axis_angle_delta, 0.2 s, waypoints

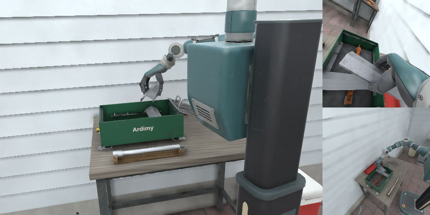R 589 36 969, -5 9 -99, 53 84 5, 51, tips 15 13 124, 21 79 125, 4 78 125, -13 78 121, -28 75 109. Base. Camera -483 444 1284, 87 -37 -32, -40 -92 -3

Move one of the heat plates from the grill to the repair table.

position: 0.5 -5.5 1.1; rotation: -0.07 0.06 -1.00 7.5; gripper: 3.6; thumb: 0.1 2.1 -0.3; index: 0.0 -1.0 -0.1; middle: 0.0 -0.7 -0.1; ring: 0.0 -0.3 0.0; little: 0.0 0.0 0.0
base: 0.0 0.0 0.0
